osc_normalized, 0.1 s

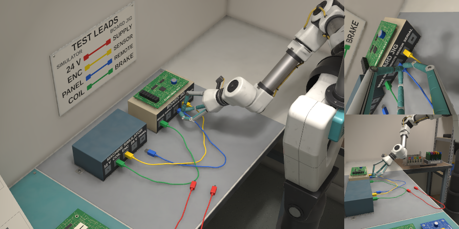R 591 -284 49, 75 1 -66, -66 0 -75, 3, tips 0 0 195, 11 4 198, -12 4 199. Base. Camera -284 1001 1407, 44 -61 -66, -81 -59 1

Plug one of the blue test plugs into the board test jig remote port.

[0.012, 0.000, 0.001, 0.000, 0.000, 0.000, 0.81, 0.000, 0.000, 0.000, -0.008, -0.007, -0.004, 0.000, 0.000, 0.000, 0.000, 0.000, 0.000]
